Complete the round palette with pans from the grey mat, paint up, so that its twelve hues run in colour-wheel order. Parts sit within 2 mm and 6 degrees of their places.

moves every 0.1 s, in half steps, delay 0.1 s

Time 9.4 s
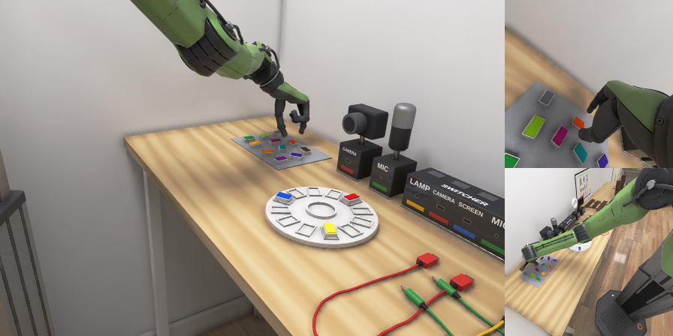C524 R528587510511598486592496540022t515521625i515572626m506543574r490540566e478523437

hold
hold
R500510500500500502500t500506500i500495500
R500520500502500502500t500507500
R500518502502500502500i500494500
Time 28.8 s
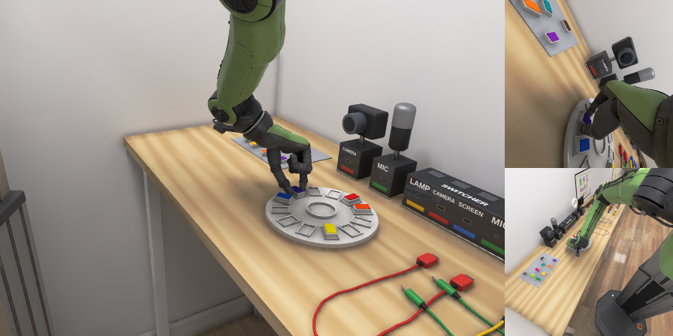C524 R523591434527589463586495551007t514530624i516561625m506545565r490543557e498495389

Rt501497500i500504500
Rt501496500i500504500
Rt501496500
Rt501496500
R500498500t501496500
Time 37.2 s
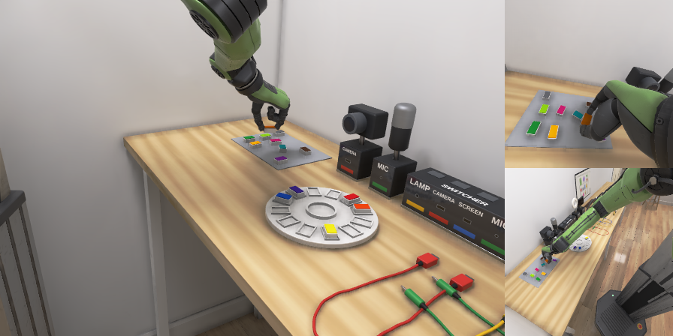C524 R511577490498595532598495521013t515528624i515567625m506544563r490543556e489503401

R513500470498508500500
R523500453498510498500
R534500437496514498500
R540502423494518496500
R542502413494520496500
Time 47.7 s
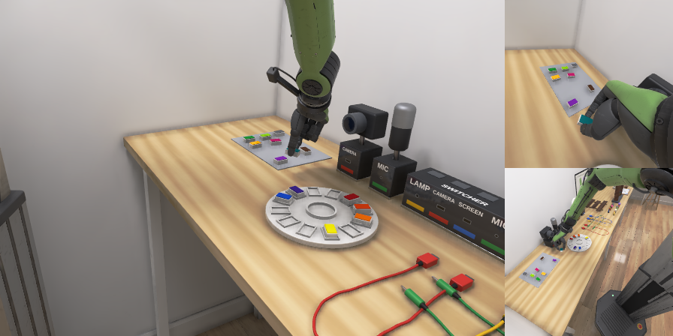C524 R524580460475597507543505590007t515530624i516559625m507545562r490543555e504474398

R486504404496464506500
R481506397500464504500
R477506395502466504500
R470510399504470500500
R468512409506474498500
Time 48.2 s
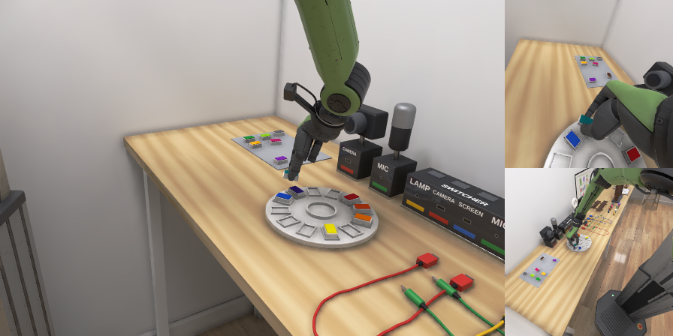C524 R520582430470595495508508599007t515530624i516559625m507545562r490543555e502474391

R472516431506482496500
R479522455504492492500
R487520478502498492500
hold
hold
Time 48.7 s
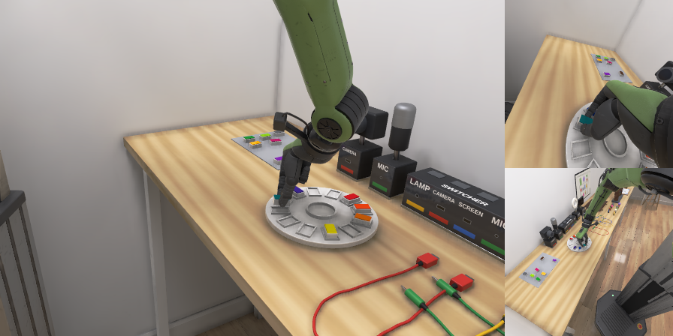C524 R514587416476597496498503600007t515530624i516559625m507545562r490543555e497478381

hold
hold
R500508498502502498500
R498516498504504494500
R498516500504504494500
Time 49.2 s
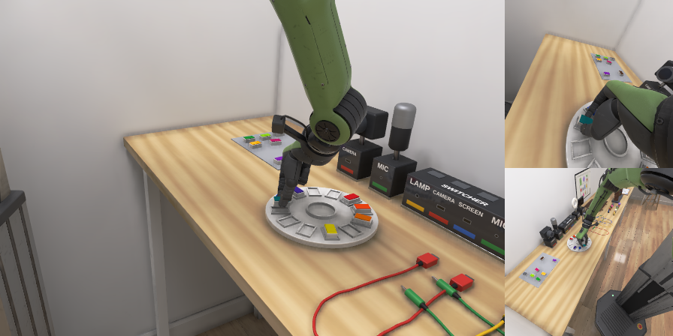C524 R514588416477597497499503600007t515530624i516559625m507545562r490543555e496478381

R500512500502502494500
R500508500
R500504500500500496500
hold
hold
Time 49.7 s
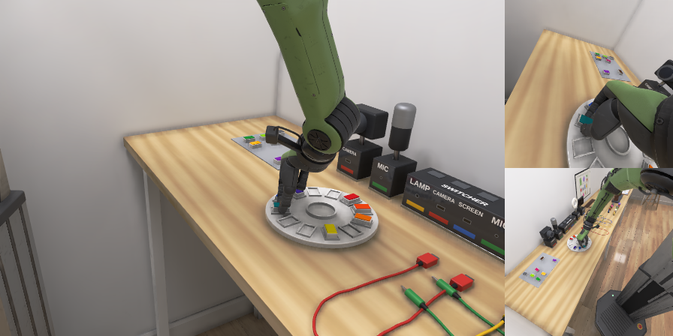C524 R514591416481598499500501600007t515530624i516559625m507545562r490543555e495481379

Rt502510497i502491497
Rt501503499i501497499
Rt500499500i500501500
R498500500t499498500i499502500
Rt500497500i499503500
Rt500496500i499504500
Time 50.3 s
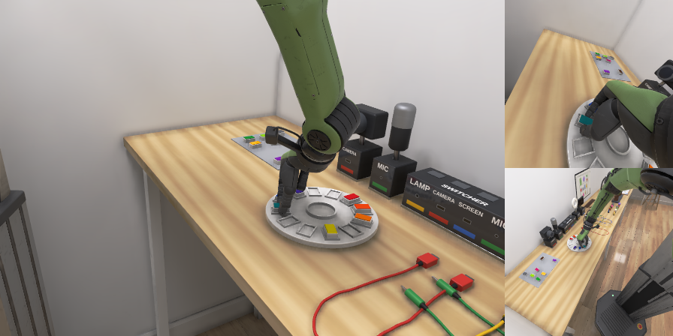C524 R514591416481598499500501600010t515528624i516561625m507545562r490543555e494481379

Ri499508500m500499505r500498504
Rt500499500i500506500m500499504r500499505
Rt500501500i500503500m500499508r500500506
Rm499500505r500499506
R500498500
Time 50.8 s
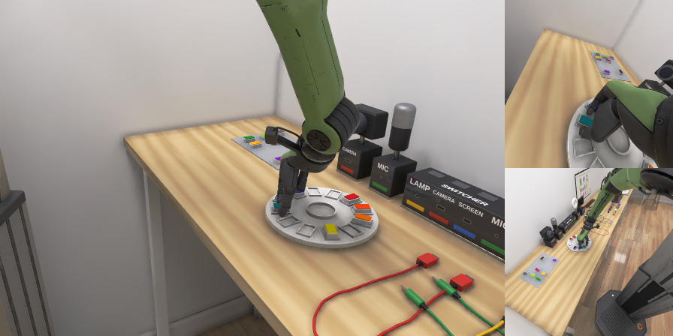C524 R514591416481598499500501600016t515525624i515568625m507544568r490542560e494481379

R500492500500500504500m500500502r500499503
R500486500498500506500m500500502r500499502
R500484502498500506500m500500502
R500486502500500506500m500500502r500500501
R500492500m500500502
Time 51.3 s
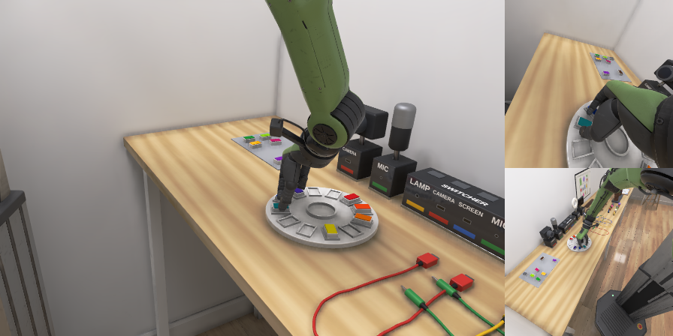C524 R514588416476597498500502600015t515526624i515568626m506544572r490540566e496479380

R500496500500500500500
hold
hold
R504488508498500504500t500496500i500504500
R508478518498500506500t500490500i500510500
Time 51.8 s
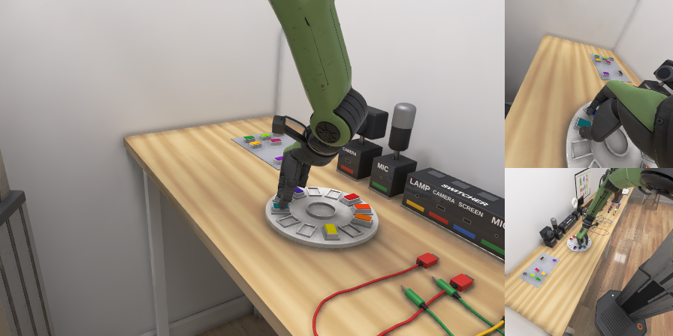C524 R515587416475597497499503600015t515526624i515568626m506544574r490540566e496479381

R515478542496504506500i500509500
R520480565496512506500
R524484585496518504500
R522488597498522502500
R519490603500526500500
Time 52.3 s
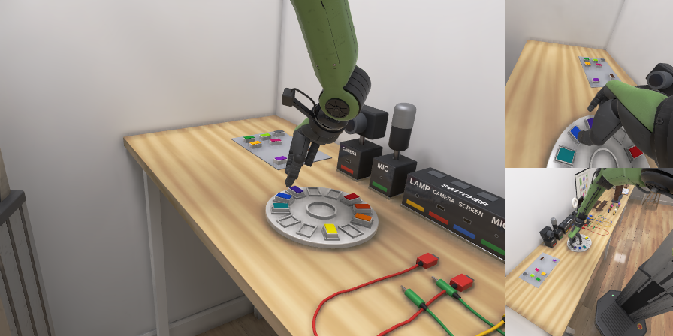C524 R519582433470595497509506599030t515516624i515578626m506544574r490540566e501475389

R517492602502528496500
R512494600504530494500
R508494598508534492500
R504496592508534492500
R498496584510534490500
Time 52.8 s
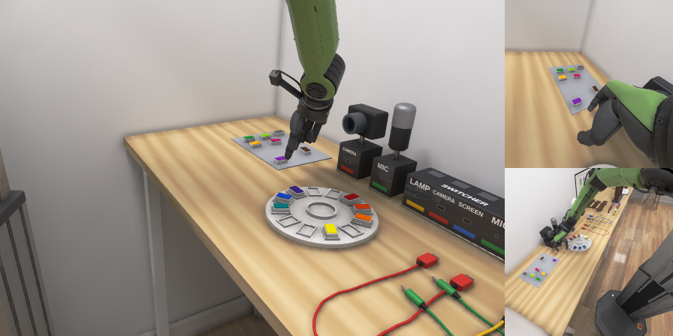C524 R523580458474596507535503594030t515516624i515578626m506544574r490540566e503476397

R496498576510534490500
R494500570510534488500
R494500568508534488500
R492502564508534488500
R492504562506534488500
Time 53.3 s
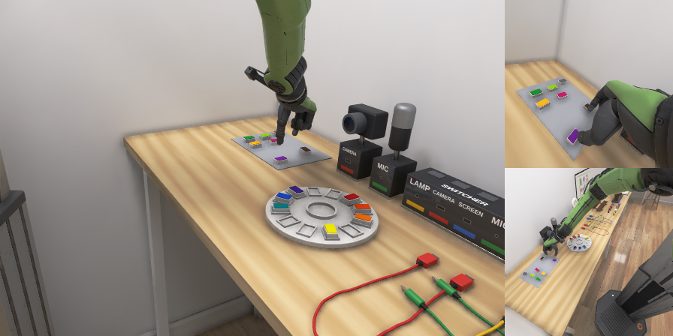C524 R522579481489597523565489575030t515516624i515578626m506544574r490540566e500485398

R492504564502534490500
R492506566500534492500
R492506566496534496500
R492508566494536500500
R490510566492534504500
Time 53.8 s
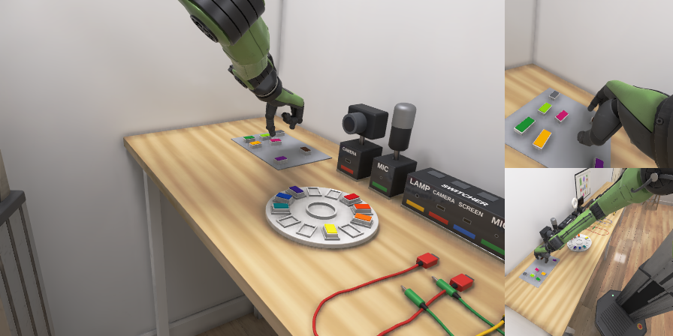C524 R520581499503597524585484550030t515516624i515578626m506544574r490540566e488505406

R491514558490530508500
R491518546490524510500
R491524528494516510500
R496526514498510508500
R500516504
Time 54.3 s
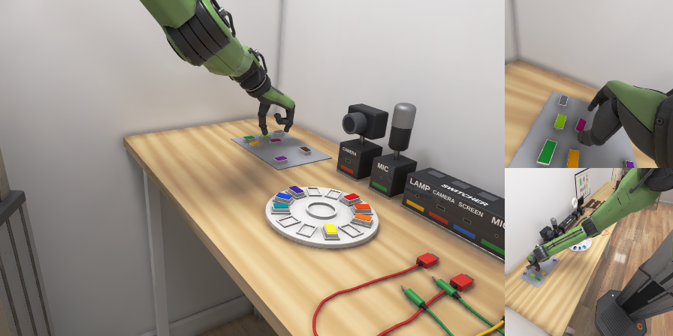C524 R517587511500599516595495531030t515516624i515578626m506544574r490540566e476516426

hold
R500498498500500500500
hold
hold
R502504500
R502508500e500508502
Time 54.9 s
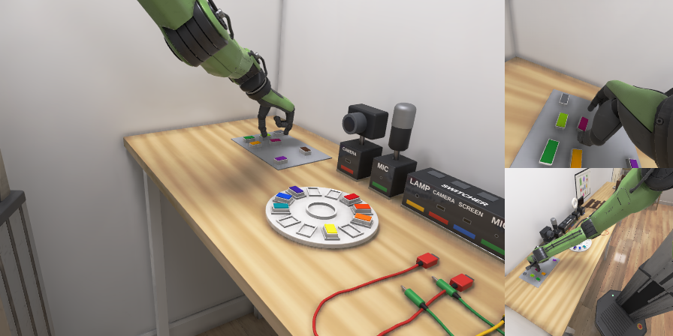C524 R517588511499599516595496529030t515516624i515578626m506544574r490540566e474517428

R500506500e500510500
R498502500
hold
hold
R500502500t500501500i500499500
R500510500t500505500i500495500
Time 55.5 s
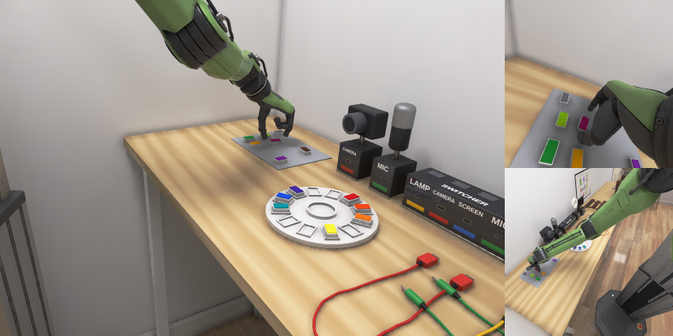C524 R517589511499599516595496530030t515516624i515578626m506544574r490540566e474518428

R500518500500500502500
R500518500t500505500i500494500
R500510502500500502500t500504500i500494500
R500504500t500503500i500494500
Rt500503500i500494500
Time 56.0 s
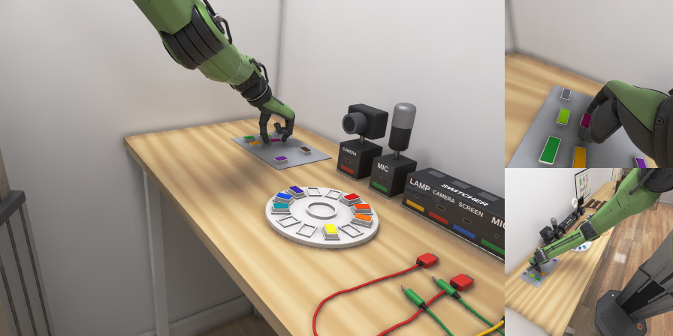C524 R517593511498599516595497530021t515522624i515571626m506544574r490540566e473518430

Rt500504500i500494500
Ri500494500
Rt500502500i500496499
Rt500507498i501491497m500500498r500500498
Rt501513497i502487496m500500497r500500497
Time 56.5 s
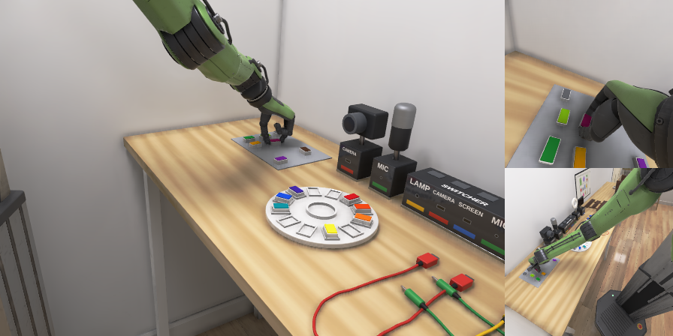C524 R517593511498599516595497530016t515524625i515566626m506544574r490540566e473518430

Rt501514497i502487496m500500497r500500497
R500496500t501515496i502487496m500500497r500500497
R500484500500500498500m500500497r500500497
R502470498502498496500t501515497m500500497r500500497
R508462484506494492500t501514497m500500497r500500497
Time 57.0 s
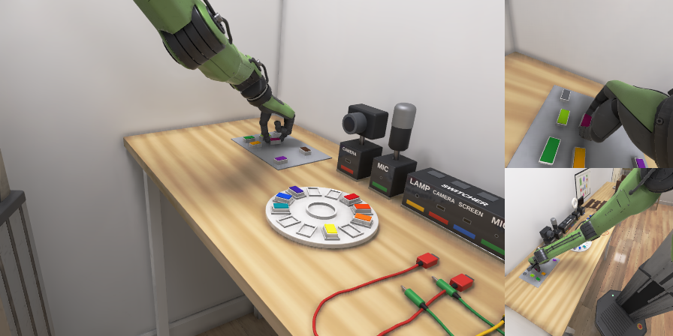C524 R517591511499599516595497530014t515525624i515564625m506544570r490540562e474518429

R519460468510486488500
R525466449514478488500m500500497r500501497
R528474433514472490500
R522482427510468496500m500500497
R514488428506466502500m500501498r500501499
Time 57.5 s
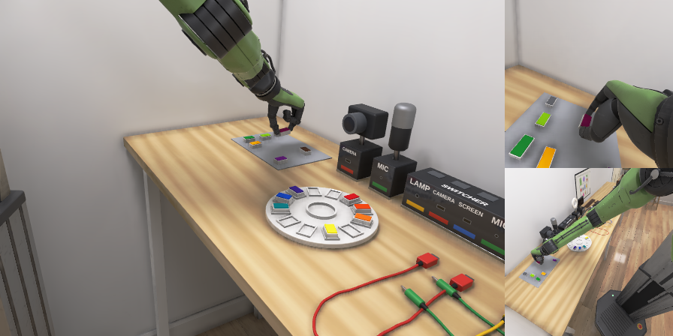C524 R523582501504597526589485543014t515524624i515564625m507544565r490541557e486509411

R504492432502466506500
R498494436498468510500
R494496438494468512500
R491496440492468514500
R494496438490470518500
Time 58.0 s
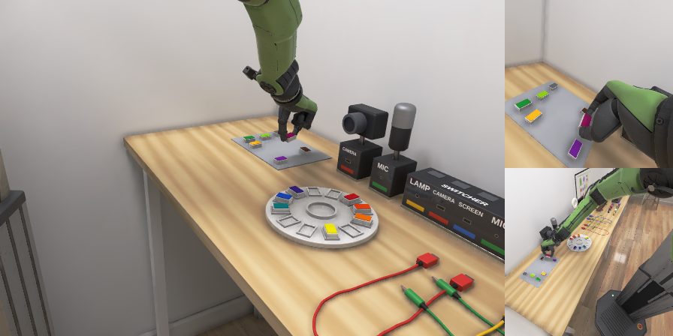C524 R524580483490596525572489569015t515524624i515564625m507545563r490542556e499488399

R498498434490472518500
R508502424488474516500
R518502412486476514500
R530502407488480510500
R538504409492484506500
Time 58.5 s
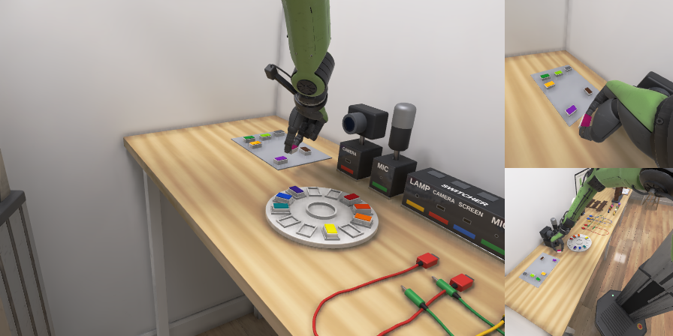C524 R524580462471595510552507585015t515524624i515564625m507545563r490542556e504475399

R548506413498488498500
R554506417502492492500
R554510431504496484500
R547518445506498480500
R529524465504502482500
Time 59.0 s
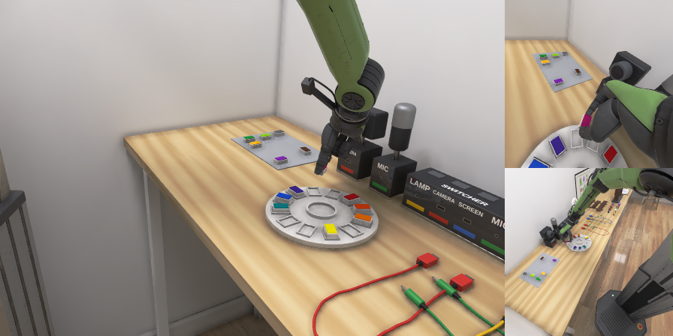C524 R538582439474596505543507590015t515524624i515564625m507545563r490542556e501479393

R514528480502504488500
R506518494500504492500
hold
hold
hold
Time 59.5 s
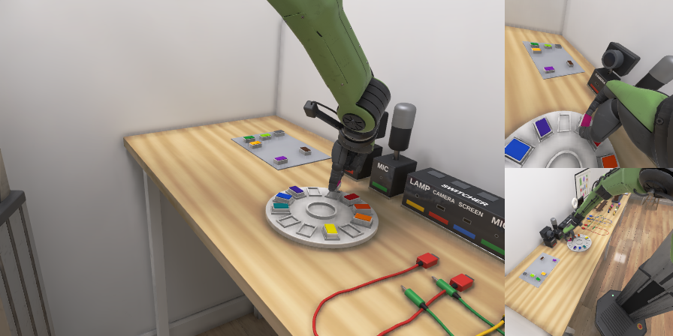C524 R543587434484598508545500589015t515524624i515564625m507545563r490542556e498486391

R498508498502502496500
R498516498502502494500
R498516498502502494500
R498512500500500496500
R498508500
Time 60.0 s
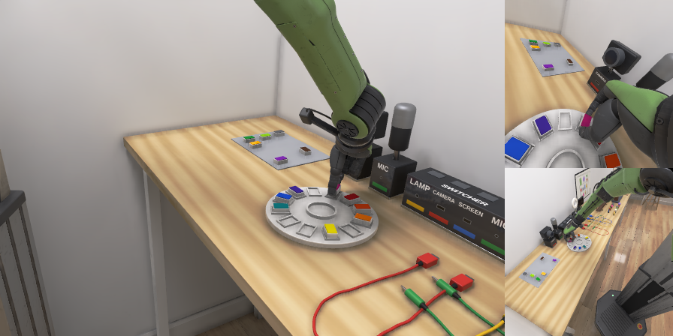C524 R543589434487599510546497589015t515524624i515564625m507545563r490542556e496489390

R500506502500500498500
hold
R500500500
hold
hold
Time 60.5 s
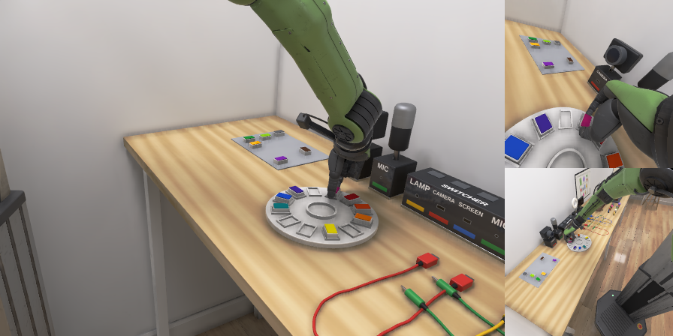C524 R543591434489599510546497589015t515524624i515564625m507545563r490542556e495490390

Rt501511498i501490498r500501499
Rt500504499i500497499r500501500
Rt500499500i500501500r500499500
Rt500498500i500502500r500499501
Rt500497500i500503500
Rt500496500i500504500
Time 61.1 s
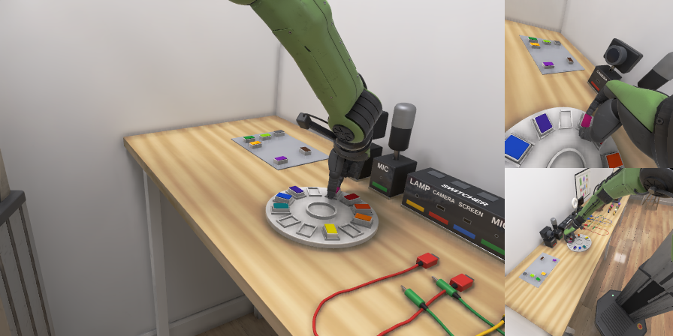C524 R543591434489599510546497589018t515523624i515566626m507545563r490542556e495490390

Rt500495500i500507500m500499505r500499504
Rt500498500m500498507r500499505
Rm500499507r500498506
Rt500501500m500500506r500499505
Rr500500504
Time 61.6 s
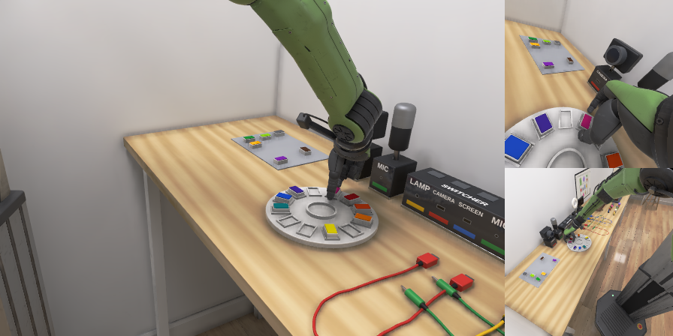C524 R543591434489599510546497589025t515519624i515574626m507543569r490541561e495490390

hold
hold
R498486502500496506500t500496500i500503500
R494470508500492510500
R479464528498492516500t500497500
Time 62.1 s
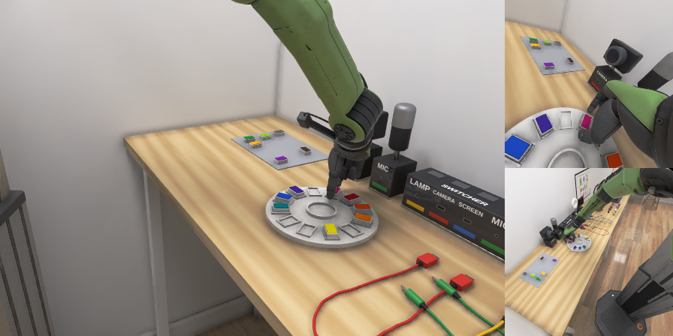C524 R543590434488599510546497589024t515519624i515574626m507544574r490541566e496489390

R461464547496494520500m500500501
R446474567496496518500
R440482581498500514500
R442488591500504508500
R448490593504506502500
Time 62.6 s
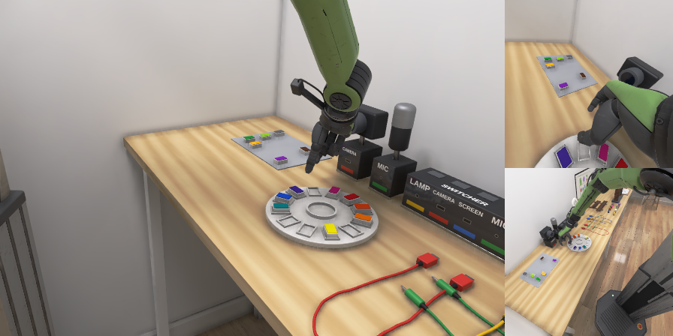C524 R531582448472596506541506591029t515516624i515577626m507544574r490541566e502477395

R454490597510510494500
R456492597512516490500
R462494593512522486500
R470498587512528484500
R476500581512532486500
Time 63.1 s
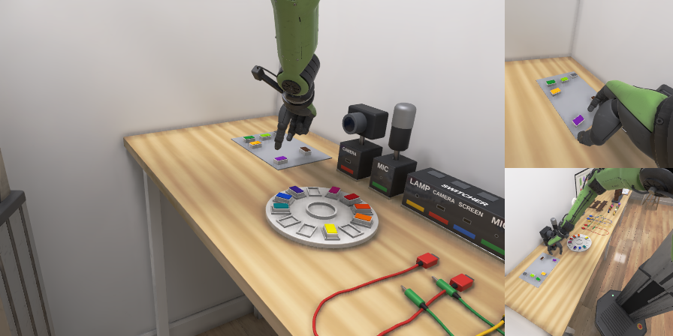C524 R519579474479596517552496585029t515516624i515577626m507544574r490541566e502480398

R478502577508532486500
R476504577504534488500
R470506581502536494500
R458510587496536498500
R450512589490534504500
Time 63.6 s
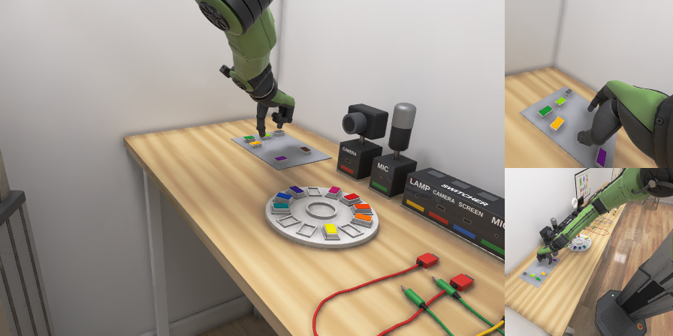C524 R513580494496596527573484566029t515516624i515577626m507544574r490541566e490503402

R448518579486528508500
R454524563484520510500
R471530539486512510500
R488534516492506506500
R498524502496502504500
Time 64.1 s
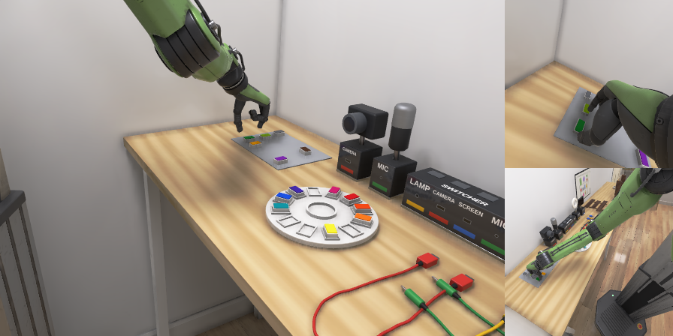C524 R499586515495599515589497546029t515516624i515577626m507544574r490541566e471521424

hold
hold
hold
hold
hold
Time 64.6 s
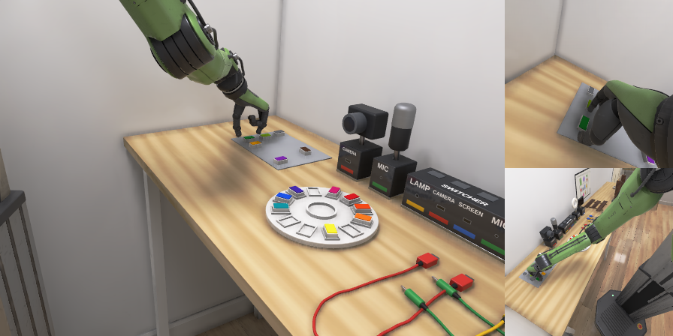C524 R499589515494599513589499545029t515516624i515577626m507544574r490541566e469522426

hold
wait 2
R500510500t500505500i500494500
R502520500500500502500
R500518500t500505500i500494500
R500510500t500504500i500493500
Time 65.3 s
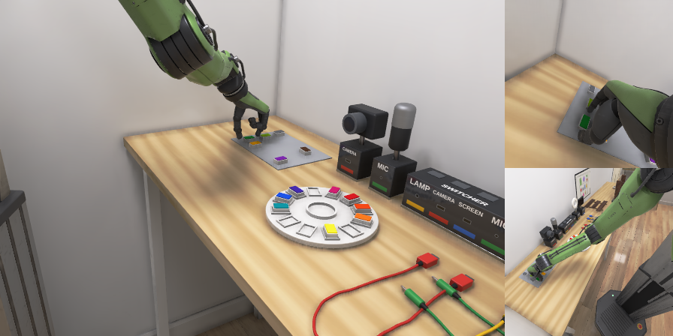C524 R499591515493599514589500546024t515519624i515573626m507544574r490541566e468522427

Rt500504500i500493500
Rt500504500i500493500
Rt500504500i501493500
Rt500503500i500495499
Rt500508498i501491497m500500498r500500499
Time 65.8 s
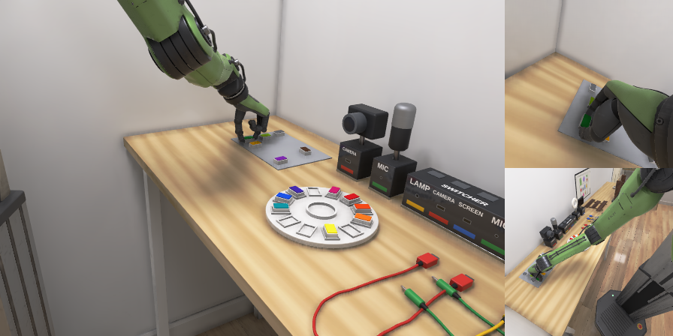C524 R499593515493599514589500546016t515523625i515565626m507544574r490541566e468522427

Rt501513496i502487495m500500497r500500497
Rt501515496i502487495m500500497
Rt501516496i502486496m500500497r500500497
R500498500m500500497r500500497
R500484498500500498500m500500497
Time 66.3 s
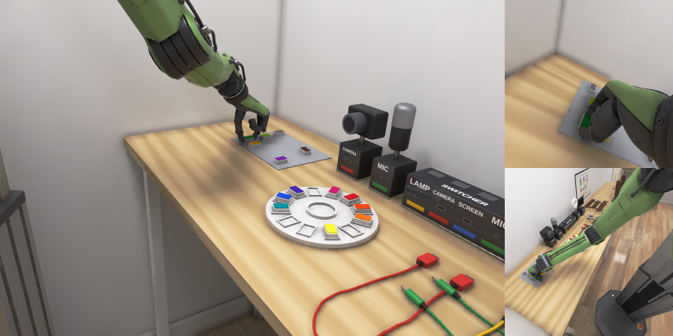C524 R499593515493599513589500546015t515524624i515563625m507544572r490541563e468522427

R500468492502498496500m500500497r500500497
R503456474502492490500
R501450454502484486500t502515497m500500497r500501497
R496452432502474486500
R492460418502468488500i502487496m500500497r500501498
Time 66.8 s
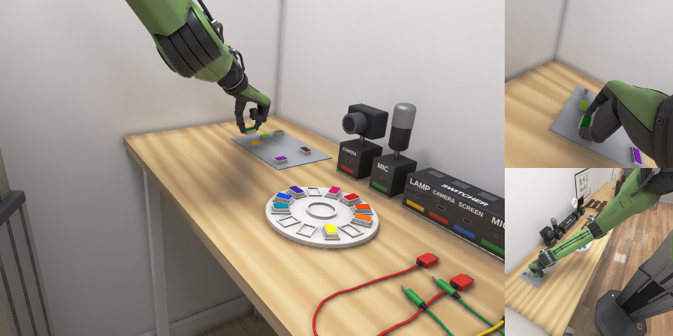C524 R500584510499599514586494551015t515524624i515563625m507544567r490541558e474519417

R490470416502468492500
R490480424500472498500
R489490442498478500500m500501498r500501499
R491496462496484502500
R494500480498492502500
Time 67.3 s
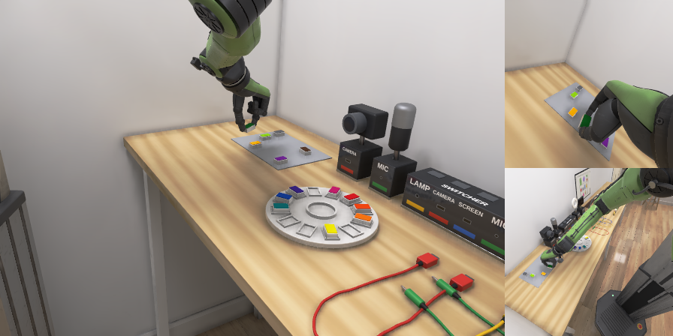C524 R498576490501599516570488571015t515524624i515563625m507544564r490542556e491500397

R496500492
hold
R500500498
hold
hold
B500500496
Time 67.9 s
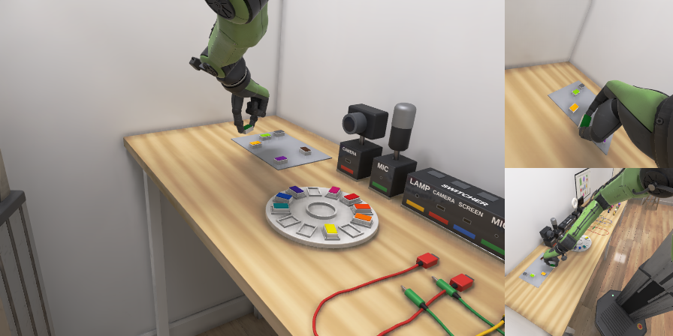C524 R497575487499599515566490574015t515524624i515563625m507545562r490543556e493496396

B500500485
B500500470
R502500498 B500500455
R502500496 B500500444
B500500436
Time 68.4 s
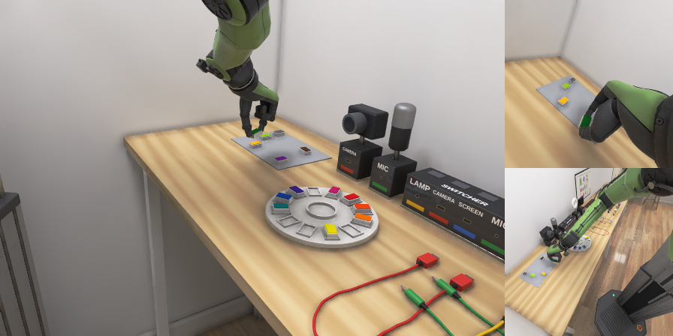C524 R505576477501599514572490569015t515524624i515563625m507545562r490543556e493496387

B500500431
R500498500 B500500430
B500500432
B500500439
B500500448
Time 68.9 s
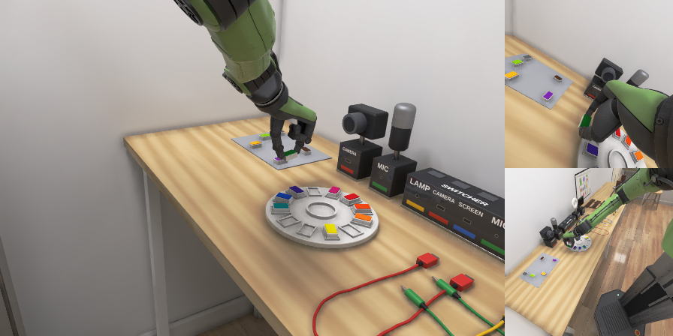C524 R520576446504599514586490550015t515524624i515563625m507545562r490543556e487495359

R498500502 B500500461
B500500475
B500500490
R500500504
hold
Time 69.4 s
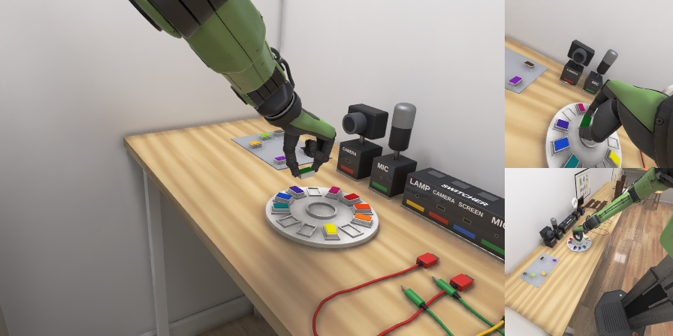C524 R526575424506599513593490536015t515524624i515563625m507545562r490543556e481496345

hold
hold
hold
R494502486500496502500
R489506472500490504500
